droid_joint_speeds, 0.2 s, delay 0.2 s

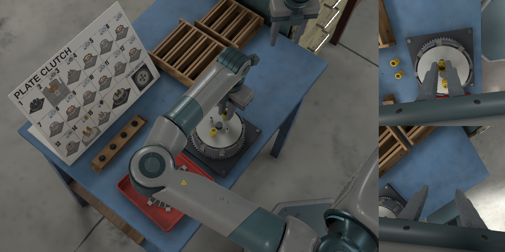R joints 125 51 -114 117 -69 84 -75, 515 -275 978, 0 0 -100, -70 -72 0, 60. L joints 95 17 -89 107 -84 91 1, 521 -5 896, 0 0 -100, -100 -1 0, 17. Torso joints 592. Camera 191 574 2140, 28 -34 -90, -77 -63 0

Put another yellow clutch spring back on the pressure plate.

[0.00, 0.00, 0.00, 0.00, 0.00, 0.00, 0.00, 0.53, -0.03, 0.00, -0.02, 0.00, -0.04, -0.02, 0.00, 0.91, 0.000]
